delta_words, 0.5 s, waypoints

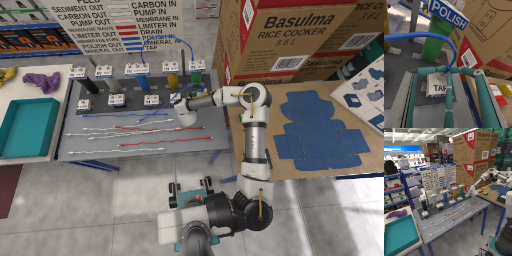R 67 878 596, 32 41 85, 94 -4 -34, 5, tips 0 -12 197, 3 7 196, -4 7 196. Base. Camera 1736, 0 93 36, 100 0 0

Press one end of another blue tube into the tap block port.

R down 4 near 1 tipaway 0 open 49t500535484i463474475m537474475
